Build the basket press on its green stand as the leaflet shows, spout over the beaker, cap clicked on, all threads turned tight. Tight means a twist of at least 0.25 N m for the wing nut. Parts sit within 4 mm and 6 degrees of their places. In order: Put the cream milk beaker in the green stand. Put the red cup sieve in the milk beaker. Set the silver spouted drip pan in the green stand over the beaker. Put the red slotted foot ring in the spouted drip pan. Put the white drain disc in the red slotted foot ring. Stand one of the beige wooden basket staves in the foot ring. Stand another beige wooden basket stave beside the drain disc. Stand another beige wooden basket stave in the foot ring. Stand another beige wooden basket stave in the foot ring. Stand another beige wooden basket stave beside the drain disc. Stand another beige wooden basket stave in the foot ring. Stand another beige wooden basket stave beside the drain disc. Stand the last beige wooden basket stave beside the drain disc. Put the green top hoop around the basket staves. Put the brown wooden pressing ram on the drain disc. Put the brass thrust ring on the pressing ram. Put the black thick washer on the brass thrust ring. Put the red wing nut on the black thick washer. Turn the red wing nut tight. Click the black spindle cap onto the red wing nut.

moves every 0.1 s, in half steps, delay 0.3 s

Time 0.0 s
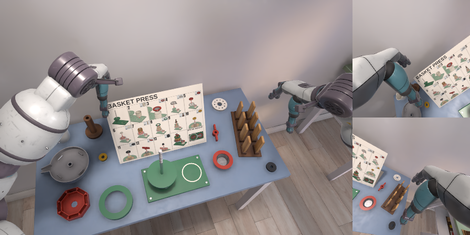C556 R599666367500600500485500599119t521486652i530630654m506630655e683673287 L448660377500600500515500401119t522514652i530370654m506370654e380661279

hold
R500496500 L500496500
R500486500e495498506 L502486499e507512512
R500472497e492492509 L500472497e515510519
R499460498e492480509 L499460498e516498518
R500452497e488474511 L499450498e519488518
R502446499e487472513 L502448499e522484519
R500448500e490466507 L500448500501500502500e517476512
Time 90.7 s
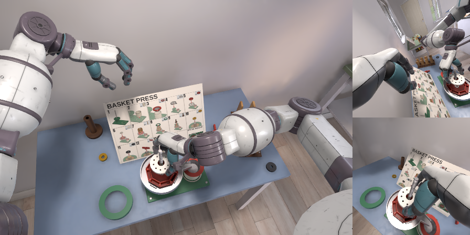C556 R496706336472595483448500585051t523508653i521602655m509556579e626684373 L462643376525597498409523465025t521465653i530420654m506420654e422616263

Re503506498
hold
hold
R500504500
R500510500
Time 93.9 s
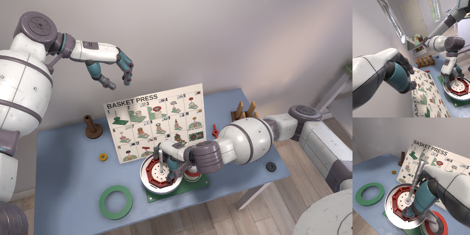C556 R496714336471594484448499586048t522509654i522602655m509554590e628687371 L462643376525597498409523465025t521465653i530420654m506420654e422616263

hold
R512480509498492501500 L500496500i500501500m500501500
R526460518498484504500 L500494500t500497500i500503500m500503500
R547444532496474505500 Lt500494499i500504499m500501500
R563438540495468506500e613436507 Lt500501500i500501500
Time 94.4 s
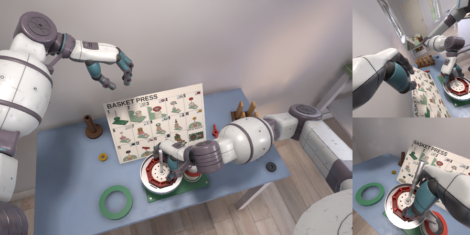C556 R496715336472594483448500585057t521505653i521611654m509554593e630687371 L462643376525597498409523465025t521465653i530420654m506420654e422616263

R573434550493468508500e627428498 Lt500499500i500501500m500501500
R577438552492470506500e627430488 Lt500495499i500503499m500502499
R580444555492470506500e623436479 Lt500501500i500500501m500501500
R584448557492472506500e617440471 Lt500501500i500499500
R587452557494474505500 Lt501495499i500504499m500502500
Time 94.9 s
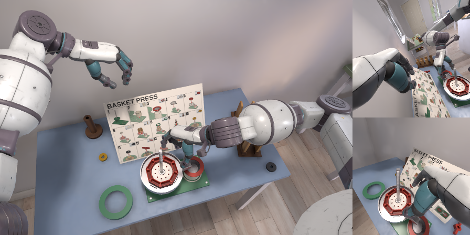C556 R511700345473592473429499570057t521505653i521611654m509554593e657671372 L462642376525597498409523465020t521462653i530423654m506422654e422616263

R587452557492476503500 L506500501t500501501i500499500m500500501
R587456554492478503500 L526516508501502502500t500501500i500500501m499500500
R588458556492478503500 L551534514504502505500t500496499i500503499m500502499
R590460555494478502500 L574546521508504507500t500501501i500499500m499500500e505506514
R591460554494480502500 L589546525508504507500m500500501e509504518
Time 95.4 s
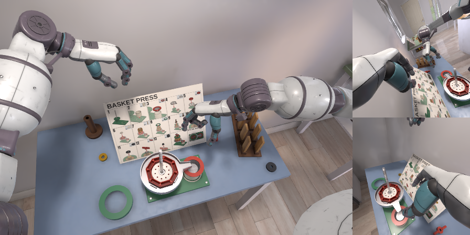C556 R532686359477590462414500551057t521505653i521611654m509554593e683658364 L463642376525597498409523465015t522460652i530425654m506423654e422616263

R592460551494480502500 L598548526509504508500m500499501e512506526
R590462549494482499500 L598552526510504507500e512512526
R590460549494482499500 L598550526510504507500e515512529
R589458548494482499500 L596550527510504507500e520508535
R592458545494482499500 L599552528512506506500e523508540
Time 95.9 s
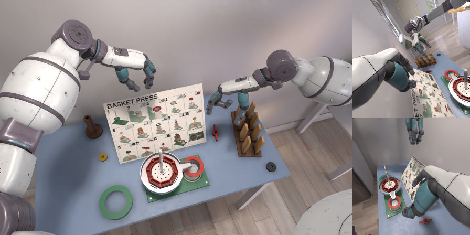C556 R556676372482587454406499535057t521505653i521611654m509554593e698651355 L484655383518598503407518469018t521461653i530423654m506423655e425618269

R592456545494484499500 L599548528512506506500
R594458544494486499500 L598550526510504507500
R593458542496486498500 L598548526513504507500e532508549
R593456540496484498500e510482493 L598550526513506507500e534506547
R592454538496484498500 L598550526513506507500e540506552
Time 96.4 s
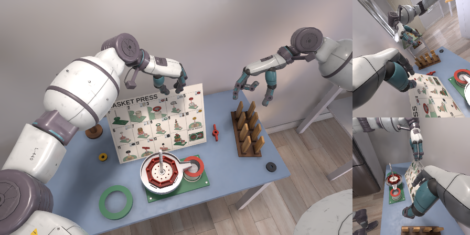C556 R580664384488585449402499521057t521505653i521611654m509554593e705646349 L510668390512599512404515476018t521462654i530423654m506423655e432621280

R594452537496486498500 L599546528513506507500e543500550
R595456536496488498500 L601548526515508506500e547502552
R594452534496488498500 L601546526515508506500e549504551
R589456530496488498500 L599552525515508506500e554510554
R575460526496490498500 L599548528516508508500e558506553
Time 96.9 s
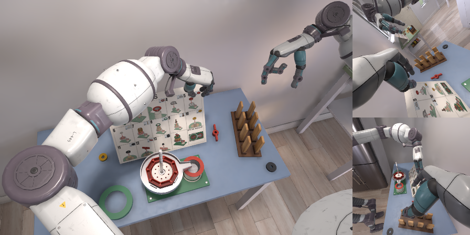C556 R604653394494584445400499509057t521505653i521611654m509554593e708642347 L535681397506597522402510482018t521462654i530423654m506423655e443621294

R559466521498492497500 L597544529516508508500e562502551
R533482510498494497500 L599548528516508508500e567502552
L599546528518508507500e572502551
L597548529518508507500e576506550
L594548531515508506500e580512549
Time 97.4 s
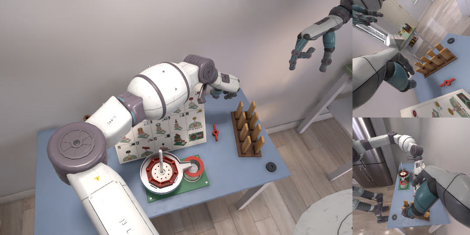C556 R624642401498582443400499502057t521505653i521611654m509554593e707640348 L561693405502594534401505491018t521462654i530423654m506423655e459623309

R501502502 L593554532514506505500e581522546
L591558534510504503500e580536542
L588562533507504502500e576568537
L583560532e569598528
L568554526e558606516
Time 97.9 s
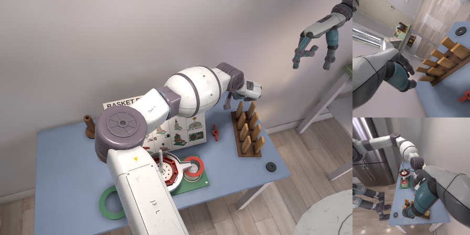C556 R624642401500582443400500501057t521505653i521611654m509554593e706641349 L587706413500589545400500498018t521462654i530423654m506423655e480628321

L550540522e546590508
L527524512e528554504
L508510504503500500500e507520500
L498498501
hold
